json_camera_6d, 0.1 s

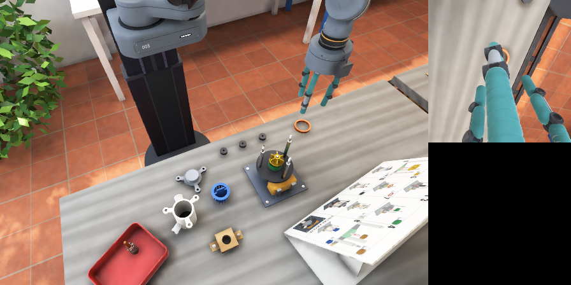R 291 -126 782, 3 59 81, -99 -8 9, 69. Base. Camera 1581, -4 -58 -81
{"arm": {"position": [0.291, -0.126, 0.782], "rotation": [-0.119, 0.807, -0.579, -0.992, -0.080, 0.093], "gripper": 0.069}, "base": [0.000, 0.000, 0.000]}

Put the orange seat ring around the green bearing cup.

{"arm": {"position": [0.307, -0.119, 0.828], "rotation": [-0.119, 0.807, -0.578, -0.992, -0.076, 0.098], "gripper": 0.069}, "base": [0.000, 0.000, 0.000]}
